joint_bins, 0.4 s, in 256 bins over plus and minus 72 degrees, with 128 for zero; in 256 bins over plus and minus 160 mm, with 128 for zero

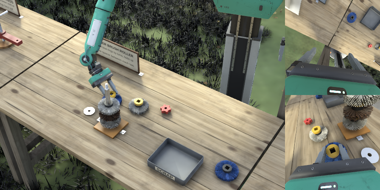R joints 18 70 -68 63 -12 53 -131, 426 -550 55, 38 70 -60, 88 -48 0, 42. L joints 96 57 -84 122 99 -98 66, 475 249 486, 0 0 -100, 0 -100 0, 110. Torso joints 854. Camera 1862 149 1518, -69 -26 -68, -32 95 -3

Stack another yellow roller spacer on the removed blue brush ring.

128 126 128 125 128 129 127 76 128 128 128 128 128 128 128 255 128
